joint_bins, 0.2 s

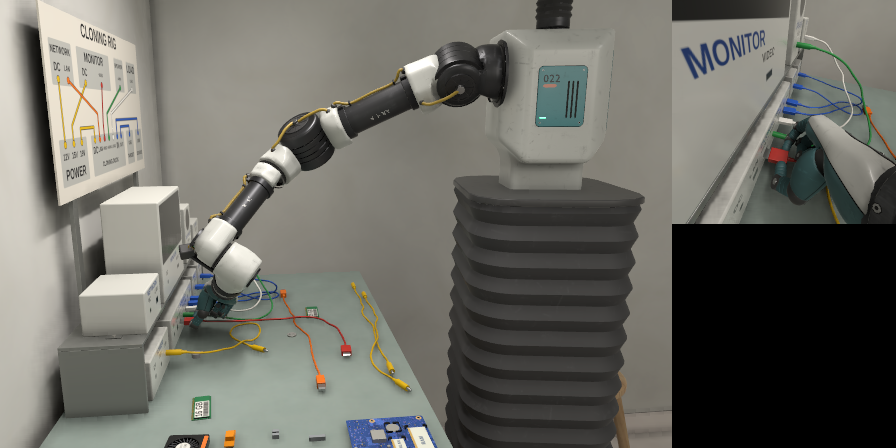R joints -31 66 60 -143 74 -10, 50 -726 21, 4 -51 -86, -99 -14 3, 7, tips 19 30 107, 19 60 109, 7 45 63, -10 43 56, -22 42 51. Torso joints 444. Base. Camera 1106 -347 470, -98 -7 -21, -7 100 0

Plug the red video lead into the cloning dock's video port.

129 128 126 128 127 127 0 129 130 126 128 126 126 128 128 128 128 128 128 128 128 128 128 128 128 128
